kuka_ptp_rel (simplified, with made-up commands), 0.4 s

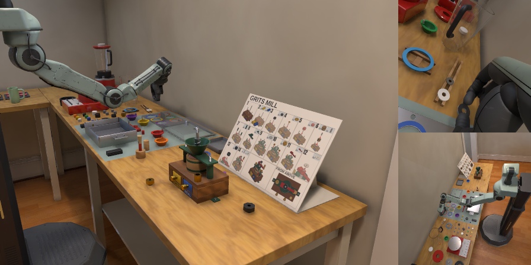R joints -7 52 66 38 -100 -58, 747 217 861, 2 5 -100, 21 98 6, 8, tips 23 36 128, 24 73 131, 8 54 75, -13 51 67. Torso joints 464. Base. Camera -83 -1531 1327, 51 79 -33, 84 -54 0

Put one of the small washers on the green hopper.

PTP_REL {A1 7.93, A2 -3.60, A3 10.92, A4 1.37, A5 -5.81, A6 4.38}
GRIP(0.0)
